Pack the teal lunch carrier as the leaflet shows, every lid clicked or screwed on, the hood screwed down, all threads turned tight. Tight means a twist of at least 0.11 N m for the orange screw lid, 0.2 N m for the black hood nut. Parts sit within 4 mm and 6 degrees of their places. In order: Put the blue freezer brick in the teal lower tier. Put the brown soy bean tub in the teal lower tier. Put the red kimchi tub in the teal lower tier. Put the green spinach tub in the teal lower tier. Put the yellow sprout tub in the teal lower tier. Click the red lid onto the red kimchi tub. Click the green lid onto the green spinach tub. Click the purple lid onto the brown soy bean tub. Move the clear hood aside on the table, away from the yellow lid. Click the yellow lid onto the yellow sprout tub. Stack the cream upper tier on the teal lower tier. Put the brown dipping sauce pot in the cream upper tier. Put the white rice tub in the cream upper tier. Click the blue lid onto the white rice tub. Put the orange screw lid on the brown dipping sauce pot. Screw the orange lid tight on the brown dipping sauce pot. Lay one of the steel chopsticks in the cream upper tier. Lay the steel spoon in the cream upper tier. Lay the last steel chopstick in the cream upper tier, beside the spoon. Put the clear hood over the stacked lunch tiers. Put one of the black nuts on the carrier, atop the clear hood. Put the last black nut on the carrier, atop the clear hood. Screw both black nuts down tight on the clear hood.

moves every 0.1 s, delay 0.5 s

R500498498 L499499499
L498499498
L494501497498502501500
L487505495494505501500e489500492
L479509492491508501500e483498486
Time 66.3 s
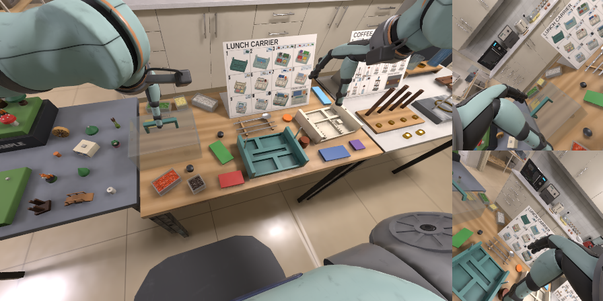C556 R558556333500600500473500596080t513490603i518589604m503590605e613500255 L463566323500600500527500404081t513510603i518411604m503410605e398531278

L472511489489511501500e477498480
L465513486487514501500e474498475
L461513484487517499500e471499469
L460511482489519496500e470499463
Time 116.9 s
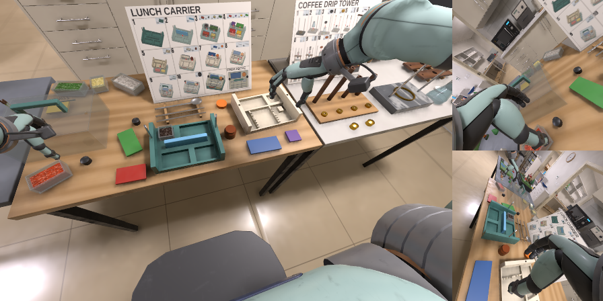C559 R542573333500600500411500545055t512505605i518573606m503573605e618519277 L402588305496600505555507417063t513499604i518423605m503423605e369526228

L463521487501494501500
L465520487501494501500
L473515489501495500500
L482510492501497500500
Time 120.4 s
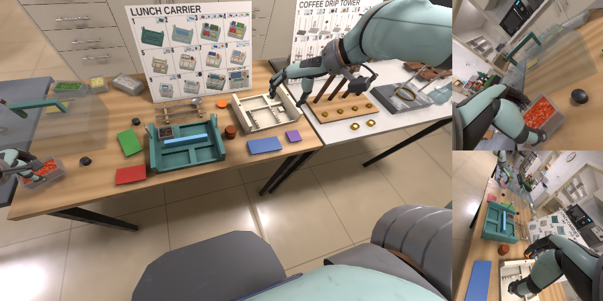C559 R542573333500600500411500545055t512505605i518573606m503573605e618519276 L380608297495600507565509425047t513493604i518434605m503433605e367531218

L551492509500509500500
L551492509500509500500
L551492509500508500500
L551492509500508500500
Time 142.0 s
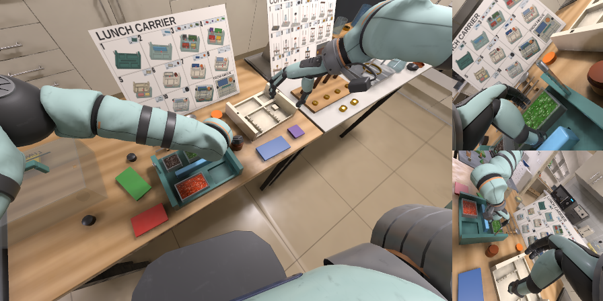C559 R542573332500600500411500545055t512505605i518573606m503573605e618519276 L485617322497600499550501413056t513496605i517428605m503428605e430544288

L499490499
L498480499t500503500i500496500m500496500
L491473501500503500500t500502500
L481470502499506501500
L468478505499510502500
L456490507500514502500
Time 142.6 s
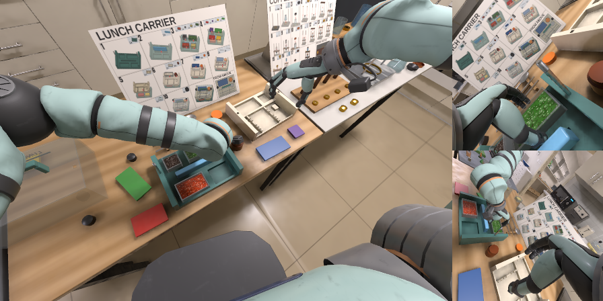C559 R542573332500600500411500545055t512505605i518573606m503573605e618519276 L485617322497600499550501413057t513497605i517427605m503427605e430544288

L450496508500517502500m501500500
L449498508500517502500
L450498508500517502500
L451498508500517502500
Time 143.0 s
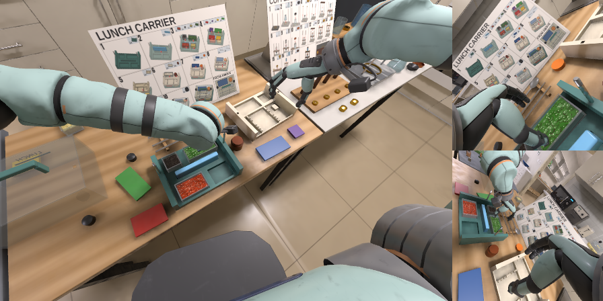C559 R542573332500600500411500545055t512505605i518573606m503573605e618519276 L479606323497600499544501410063t513499605i518423605m503423605e424537287

L452498508500517502500
L451498508500518502500
L451498508500518502500
L452498507500517502500
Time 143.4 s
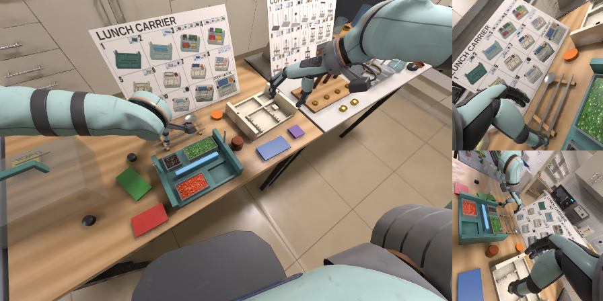C559 R542573332500600500411500545055t512505605i518573606m503573605e618519276 L458604327494600500520501402063t513499605i517423605m504423605e401539278

L452498508500517502500
L452498508500518502500
L452498508500518502500
L452498508500518503500
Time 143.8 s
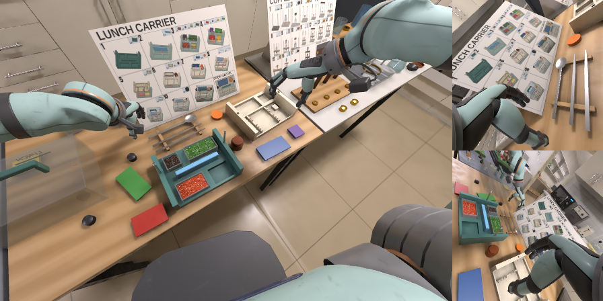C559 R542573332500600500411500545055t512505605i518573606m503573605e618519276 L436604332491600502493501400063t513499605i517423605m504423605e384540263

L451498508500518503500
L451497508500517503500
L451498508500517502500
L452498508500517502500
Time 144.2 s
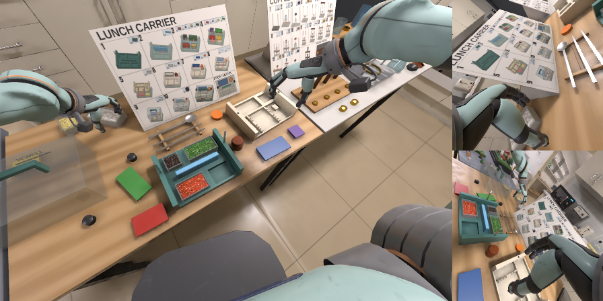C559 R542573332500600500411500545055t512505605i518573606m503573605e618519276 L415604336489599504467500406063t513499605i517423605m504423605e376538252

L458498507500516502500
L465498506500513502500
L474498504500509502500
L482498502501506502500
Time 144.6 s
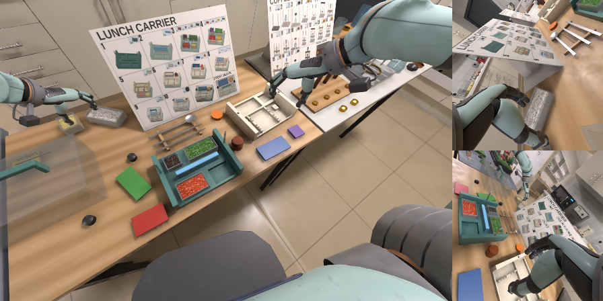C559 R542573332500600500411500545055t512505605i518573606m503573605e618519276 L393603341487599507444498417063t513499605i517423605m504423605e374541249

L491498500
hold
hold
hold
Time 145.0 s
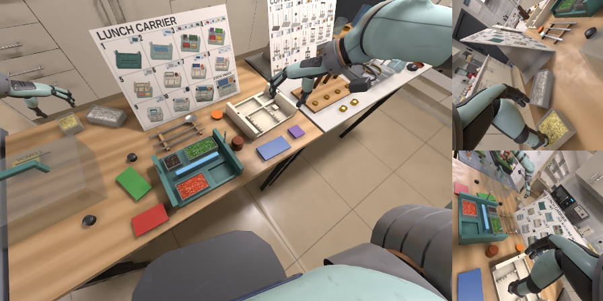C559 R542573332500600500411500545055t512505605i518573606m503573605e619519276 L375603344487599510427497432063t513499605i517423605m504423605e378549255

hold
hold
hold
L502498498
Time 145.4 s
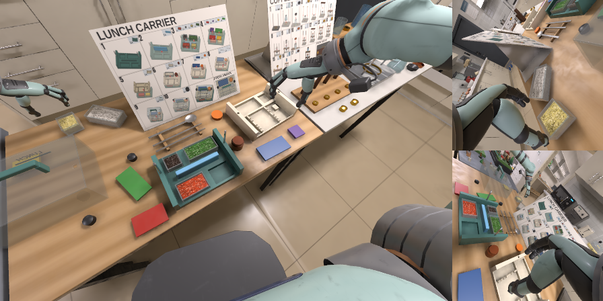C559 R542573332500600500411500545055t512505605i518573606m503573605e619519276 L371603345486598511425497434063t513499605i517423605m504423605e381550258

hold
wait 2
L502508499
L503517499500501500500
L503522498
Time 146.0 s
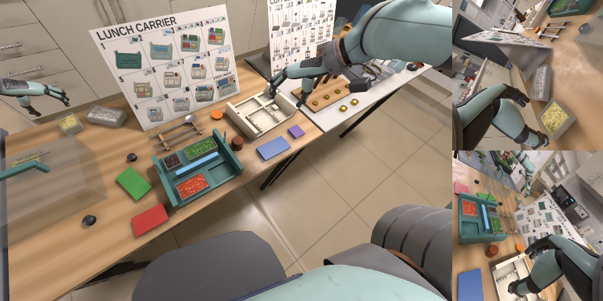C559 R542573332500600500411500545055t512505605i518573606m503573605e619519276 L372603345486598511425497434063t513499605i517423605m504423605e380550258

L502523498t500497500i500503500m500503500e507511507
L501521499t500495500i500506500m500505500
L502517498
L501510498t500495500i500505500m500505500
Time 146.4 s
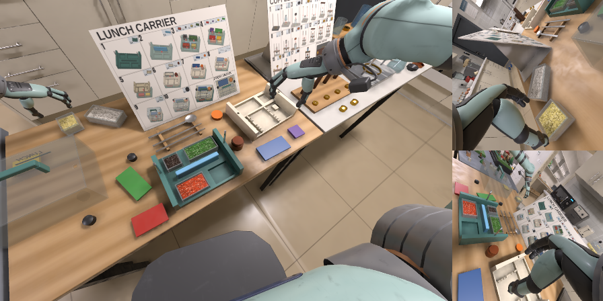C559 R542573332500600500411500545055t512505605i518573606m503573605e618519276 L372606345486598511425497434063t513499605i517423605m504423605e380551258

Lt500496500i500505500m500505500
Lt500496500i500505500m500505500
Lt500501500i500501500m500505500
Lt500497500i500502500m500501500
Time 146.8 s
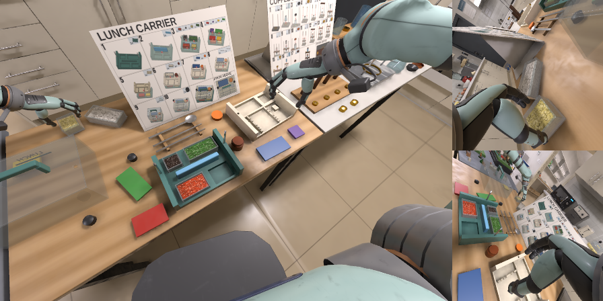C559 R542573332500600500411500545055t512505605i518573606m503573605e618519276 L373616345486598511424497435056t513496605i517427605m504426605e383556260

Lt500490500i500505500m500501500
Lt501484499i500508499m500502499
Li500508499m500504499
L501496498t501485499i500510499m500506499
L501489498
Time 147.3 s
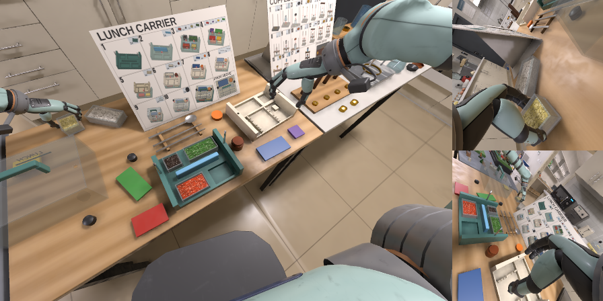C559 R542573332500600500411500545055t512505605i518573606m503573605e618519276 L373618345486598511424497435050t513494605i517431605m504432606e383558260

L501479499
L503467498
L507460496500502500500
L521465492500507500500
L535476487500512500500e491485490
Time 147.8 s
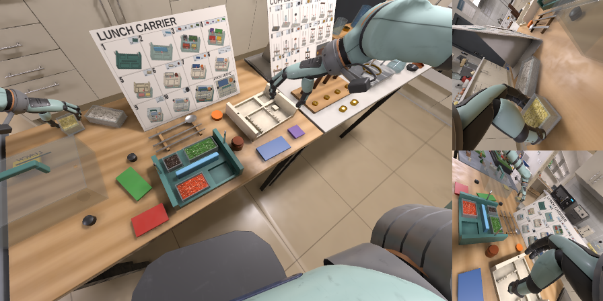C559 R542573332500600500411500545055t512505605i518573606m503573605e618519276 L373617345486598511424497435047t513492605i518432605m504431605e383558260

L544487484500516500500e493490492
L548496483499518499500e497497495
L549499483499519499500e500501499
L549500484499519499500e502502502
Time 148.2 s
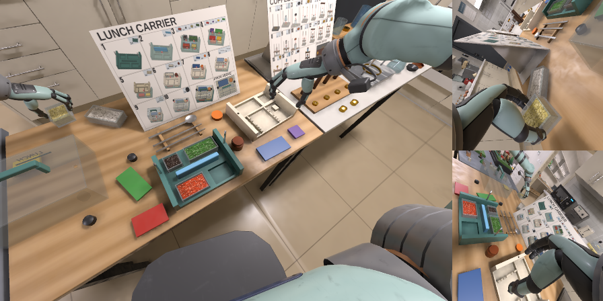C559 R542573332500600500411500545055t512505605i518573606m503573605e619519276 L375604344486598512422496437047t513492605i518432605m504432605e380551257

L548500484500518499500e503502505
L547500484500518499500
L546499484499519499500
L545499484499519499500
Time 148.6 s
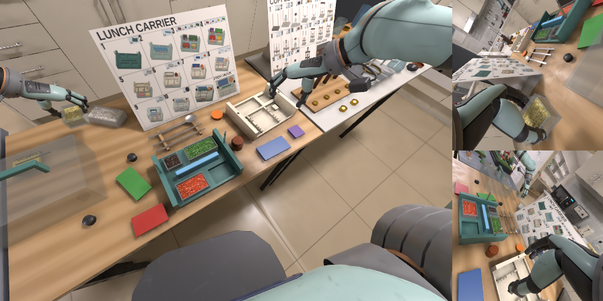C559 R542573332500600500411500545055t512505605i518573606m503573605e618519276 L395599338489598514410496457047t513492605i518432605m504432605e376546252

L545499485500518499500
L545500485500519499500
L544499485499519500500
L544499485499518500500e514502519
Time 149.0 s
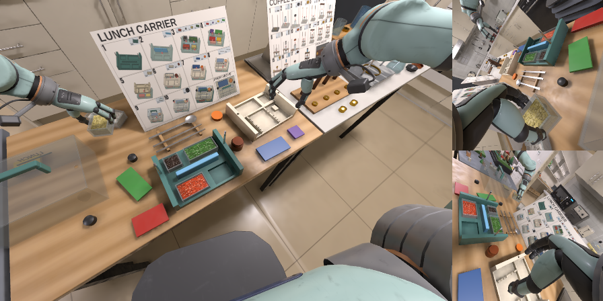C559 R542574333500600500411500545055t512505605i518573606m503573605e618519276 L415600331493598517401496484047t513492605i518432605m504432605e376546252

L543499485500518499500e515502519
L543499485500518499500e517504520
L544499484500518500500e521504522
L544499485500518500500
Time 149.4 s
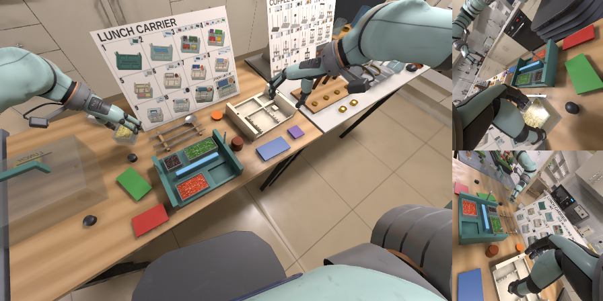C559 R542574333500600500411500545055t512505605i518573606m503573605e618519276 L435600324498598518401496513047t513492605i518432605m504432605e379548257

L545498485500518499500
L545499484500518499500
L546498484500518500500
L546499484500518500500
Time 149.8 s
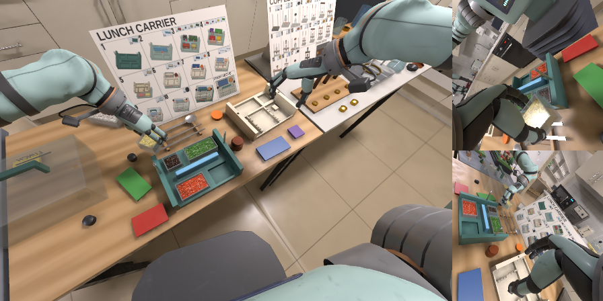C559 R542573332500600500411500545055t512505605i518573606m503573605e618519276 L455600318503598517408496539047t513492605i518432605m504432605e386549265

L547499484500517499500
L546500484500516499500e540502519
L539506486500514500500
L530514489500511500500
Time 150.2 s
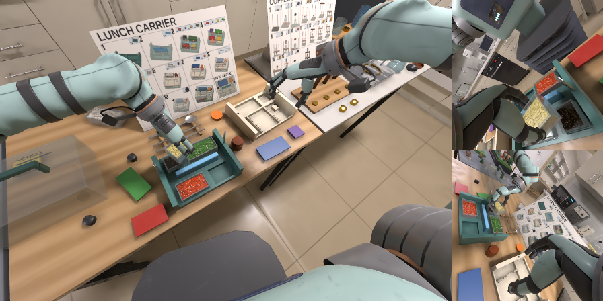C559 R542573332500600500411500545055t512505605i518573606m503573605e618519276 L475601311508598515423496563047t513492605i518432605m504432605e397551275

L517517493501506499500
L505517496501502499500
L500510498
hold
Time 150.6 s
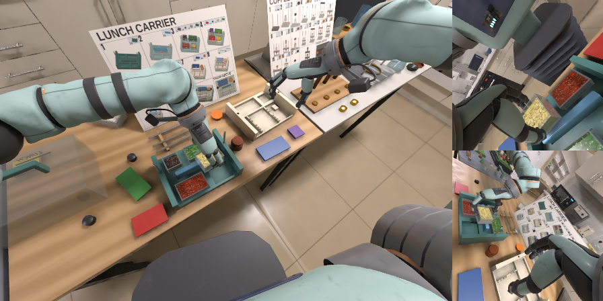C559 R542573332500600500411500545055t512505605i518573606m503573605e618519276 L495601304512599512442497581047t513492605i518432605m504432605e414552283

hold
hold
hold
hold
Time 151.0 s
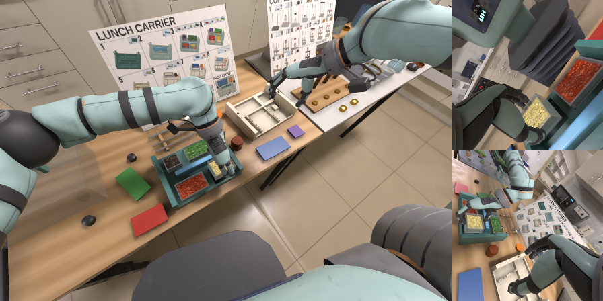C559 R542573332500600500411500545055t512505605i518573606m503573605e618519276 L502609302513599511449497586047t513492605i518432605m504432605e423557285

hold
hold
L498499499
hold
hold
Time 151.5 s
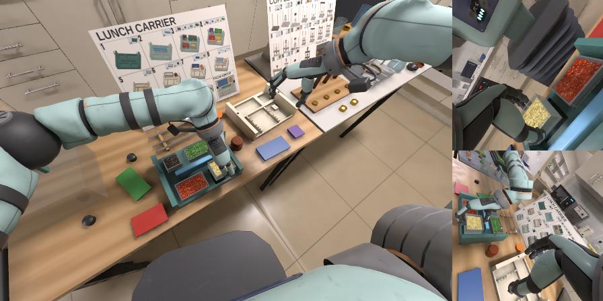C559 R542573332500600500411500545055t512505605i518573606m503573605e618519276 L502609302513598512448497586047t513492605i518432605m504432605e423558285

L499498499
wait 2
L499499498
L500502498
L500504498499500500500
L500504497
L500503497
L499503498
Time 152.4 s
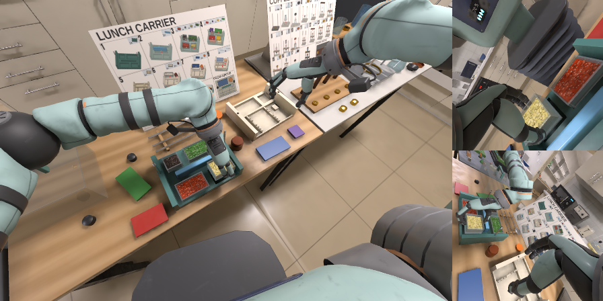C559 R542573332500600500411500545055t512505605i518573606m503573605e618519276 L502610302513598512448497586047t513492605i518432605m504432605e422558285

L499504499
L500504499
L500504499
L499504499
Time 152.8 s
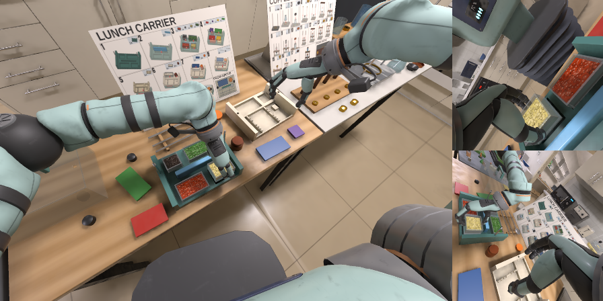C559 R542573332500600500411500545055t512505605i518573606m503573605e618519276 L502612302513599511448497586047t513492605i518432605m504432605e423559285

L499504499
L499504499
L499504499
L500503498
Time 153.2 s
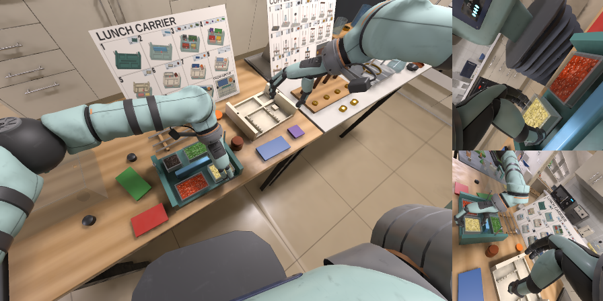C559 R542573332500600500411500545055t512505605i518573606m503573605e618519276 L502614301513599511448497586047t513492605i518432605m504432605e423561285

hold
L499498499
hold
hold
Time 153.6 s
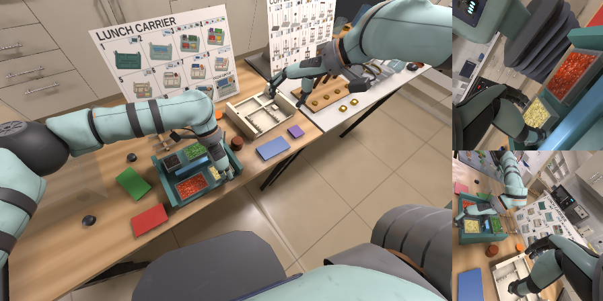C559 R542573332500600500411500545055t512505605i518573606m503573605e618519276 L502617301513599511448497586047t513492605i518432605m504432605e423562284

hold
hold
hold
Lt500486498i499508499m500504499
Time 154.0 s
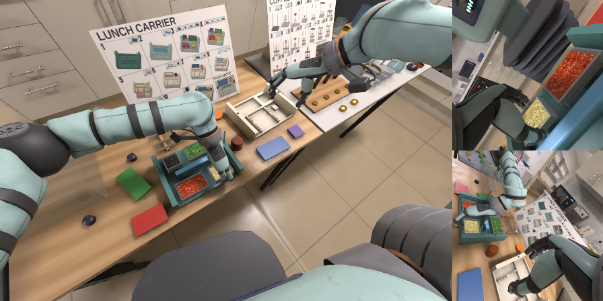C559 R542573332500600500411500545055t512505605i518573606m503573605e618519276 L502617302513599511448497586047t513492605i518432605m504432605e423563284

Lt500493500i500504500m500502500
Lt500501500i501500500m500500501
L499499499i500499500m500499500
Lt500501500i500498500m500498500
Lt500502500i500498500m500498499
Lt500503500i500497500m500497500
Li500498500
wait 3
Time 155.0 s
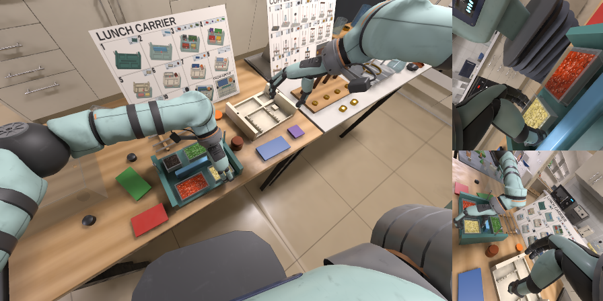C559 R542573332500600500411500545055t512505605i518573606m503573605e618519276 L502617302513599511448497586051t513494605i518430605m504430606e423563284

hold
hold
hold
L499489499
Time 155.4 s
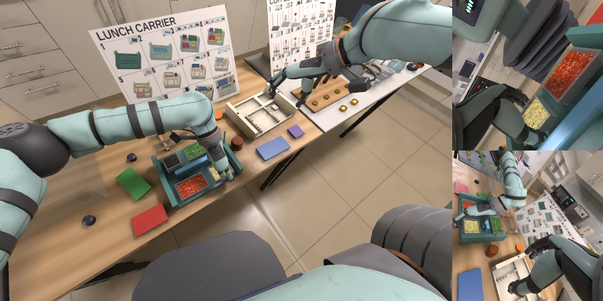C559 R542573332500600500411500545055t512505605i518573606m503573605e618519276 L502617302513599511448497586056t513496605i518428605m504427606e423563284

L497479498t500504500i500495500m500495500
L489473492499500501500
L479472484498500502500t500503500
L467481476498500502500t500499500
L459494469497501503500
L456500467496501504500
L456501467496501504500
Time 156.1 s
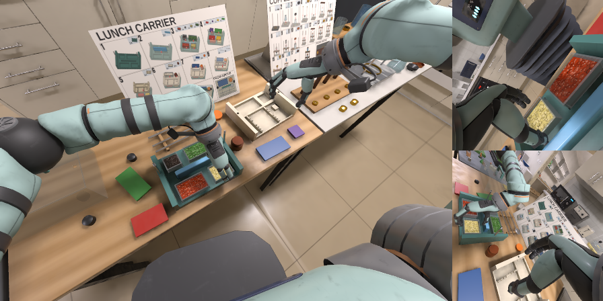C559 R542573332500600500411500545055t512505605i518573606m503573605e618519276 L501612301513599511448497586061t513498605i518425605m504425606e422560285

L456502467496501504500e464493476
L456502467496501504500e466492474
L458502469496501504500e469493473
L462502472496501503500
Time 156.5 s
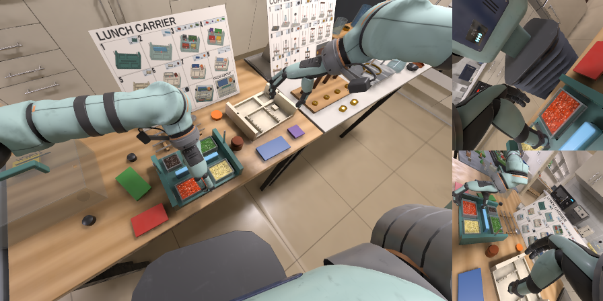C559 R542573332500600500411500545055t512505605i518573606m503573605e618519276 L486606290509599508449498586063t513499605i518423605m504422606e408555281

L470501478497501503500
L479501484
L489500491498501501500
hold
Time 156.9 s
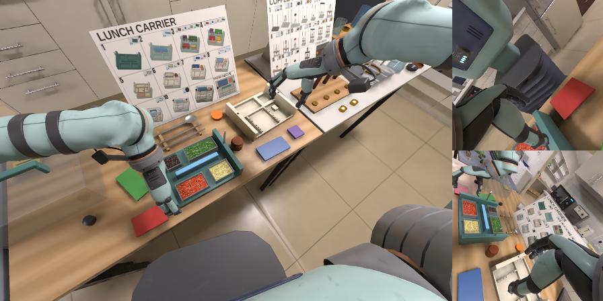C559 R542573332500600500411500545055t512505605i518573606m503573605e618519276 L466607277504600504449499586063t513498605i518423605m504422606e391552270

hold
L500499499500500501500
hold
hold
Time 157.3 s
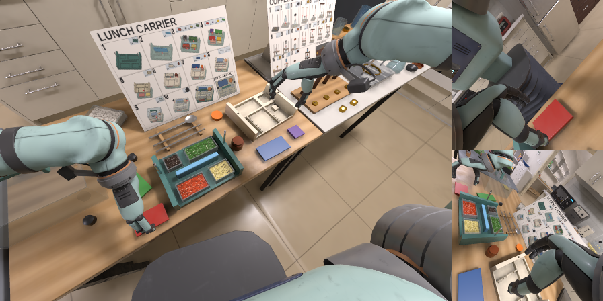C559 R542573333500600500411500545055t512505605i518573606m503573605e618519276 L455608269501600501450500587063t513498605i518423605m504422606e382550260

L500508498
L500518498
L499523498
L499524498501499500500t500499500i500502500m500502500
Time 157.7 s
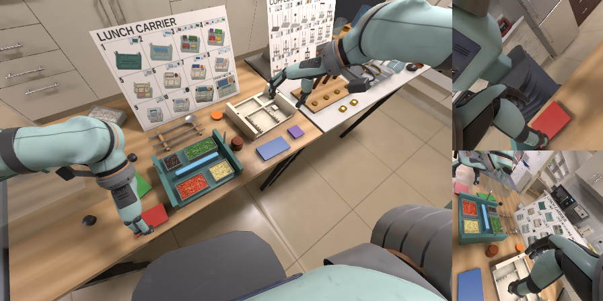C559 R542573333500600500411500545055t512505605i518573606m503573605e618519276 L454608268500600500451500587063t513498605i518423605m504422606e381550260

L500522498t500497500i500505500m500504500
L500518499
L500509499t500497500i500505500m500505500
L500502499t500497500i500505500m500505500
